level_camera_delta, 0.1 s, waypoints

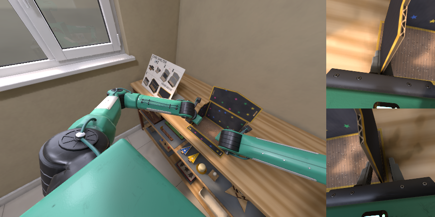R 348 537 296, 47 80 37, 62 0 -78, 37. L 216 538 470, 48 80 37, 61 0 -79, 3. Base. Camera 1343, 0 68 74, 100 0 0

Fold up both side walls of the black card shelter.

R464479482500499501550 L502493502494500508502 B500500500
